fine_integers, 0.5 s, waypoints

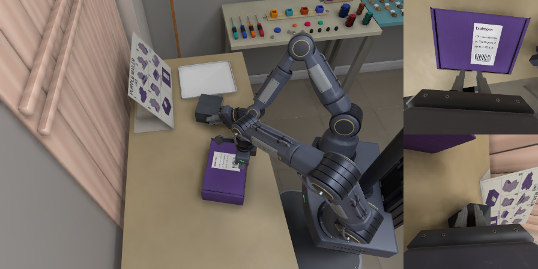R 608 -233 846, 88 -2 -47, 47 -2 88, 16. L 443 23 952, 0 0 -100, 0 -100 0, 27. Base. Camera 445 579 1928, 14 -55 -82, -98 -18 -5
60846,-23279,84592,15775,15307,9245,1603,44341,2270,95151,31409,-1,29,2741,0,0,0

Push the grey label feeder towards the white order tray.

59549,-26520,84538,14006,17595,10583,1627,40005,11559,98977,31437,4,82,10041,-4,18,-2
